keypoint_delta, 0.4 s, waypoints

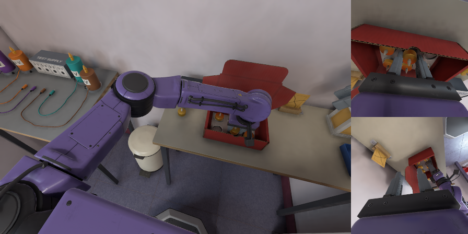R 494 364 331, -34 91 25, -57 1 -82, 40. L 242 562 352, 6 97 23, -97 0 26, 36. Base. Camera 612, 0 81 59, 100 0 0

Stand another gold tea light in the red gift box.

R499500500501500499501500499 L500520499506501499494501502 B500500500
